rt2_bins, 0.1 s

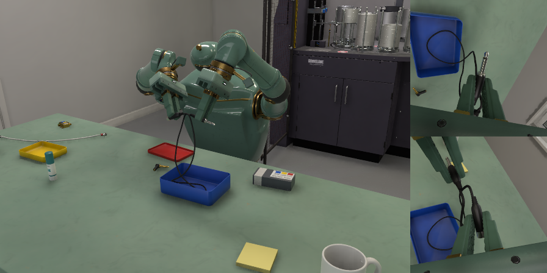R 757 145 1066, 63 54 -56, 77 -33 55, 14. L 761 237 1069, 46 -23 -86, 87 -9 49, 12. Camera 1623 710 1387, -82 -44 -36, -46 88 -3

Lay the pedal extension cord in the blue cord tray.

0 123 129 110 125 145 121 255 126 126 109 133 139 116 255
